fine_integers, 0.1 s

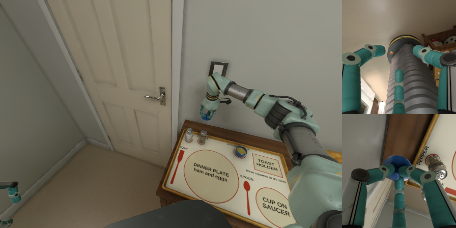R 616 -384 147, 17 -12 -98, -63 75 -20, 10, tips 0 -18 146, 7 3 145, -12 8 146. L 338 412 189, 0 0 -100, 94 -35 0, 53, tips 0 35 146, 30 -18 147, -30 -17 146. Base. Head -15 40. Camera 109 -21 652, 74 -20 -65, -27 -96 0
61572,-38359,14702,-10400,28209,-2607,1032,0,-1750,14616,655,350,14529,-1227,783,14612,33842,41224,18924,25795,17900,-4,5349,0,3512,14631,3014,-1756,14662,-2972,-1699,14637,0,0,0,-2697,6976

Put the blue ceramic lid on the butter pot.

55389,-41883,14290,-10407,28251,-2544,0,0,-806,14180,-374,-188,13885,-105,-192,13908,33825,41193,18942,25794,17902,1,5365,0,3521,14629,3043,-1772,14659,-3003,-1760,14630,-5,14,5,-2698,6965
